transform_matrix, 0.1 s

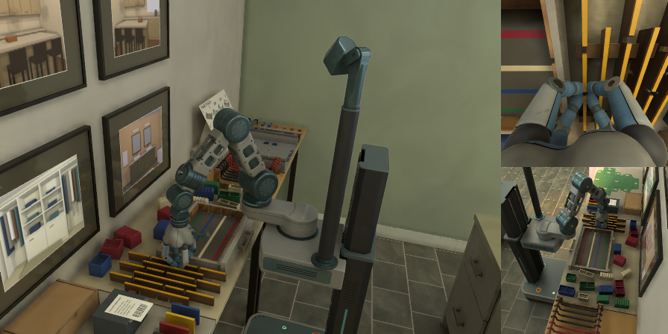R 427 242 824, 0 0 -100, 70 72 0, 10, tips 0 -14 157, 15 0 157, 0 15 157, -14 0 157. Base. Camera -83 1344 1749, 22 -88 -41, -96 -28 7
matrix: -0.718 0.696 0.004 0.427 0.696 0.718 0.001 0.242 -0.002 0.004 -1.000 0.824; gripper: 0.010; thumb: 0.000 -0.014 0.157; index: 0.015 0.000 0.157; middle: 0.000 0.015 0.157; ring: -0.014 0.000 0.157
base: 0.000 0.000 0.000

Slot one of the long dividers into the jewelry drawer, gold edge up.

matrix: -0.718 0.696 0.004 0.427 0.696 0.718 0.002 0.242 -0.002 0.004 -1.000 0.824; gripper: 0.000; thumb: 0.000 0.011 0.141; index: -0.022 0.000 0.129; middle: 0.000 -0.022 0.129; ring: 0.021 0.000 0.130
